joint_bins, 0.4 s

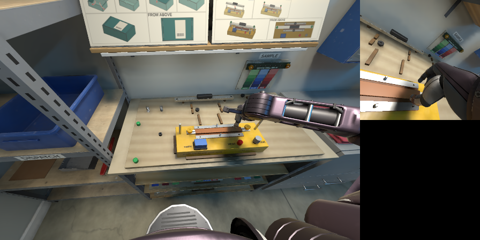R joints 106 70 -113 129 52 -79 91, 454 -277 139, 0 0 -100, 89 -45 0, 21, tips 13 16 104, 12 62 106, 6 37 62, -9 34 55, -18 32 50. Torso joints 684. Base. Camera 129 -8 542, 66 -4 -75, -7 -100 0

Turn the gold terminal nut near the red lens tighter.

131 148 130 124 138 162 65 60 128 128 128 128 128 128 128 128 128 128 128 128 128 128 128 128 128 128 128
